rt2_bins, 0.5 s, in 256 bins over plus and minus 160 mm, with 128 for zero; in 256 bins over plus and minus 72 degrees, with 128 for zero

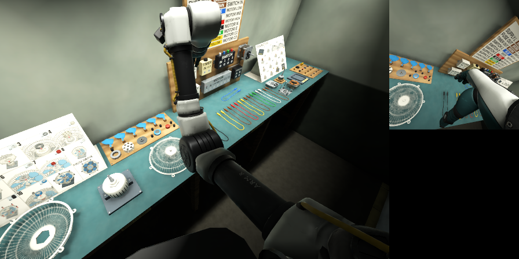R 594 -141 420, 0 0 -100, 100 0 0, 96, tips 15 -12 123, 21 106 124, 4 106 125, -13 107 122, -28 104 102. Base. Head -15 46. Camera 72 -23 708, 67 -18 -72, -26 -97 0

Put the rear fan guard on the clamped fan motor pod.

0 129 127 128 128 128 128 0 128 128 128 128 128 128 128 128 128 128 128 128 128 128 128 120 134 132 128 128
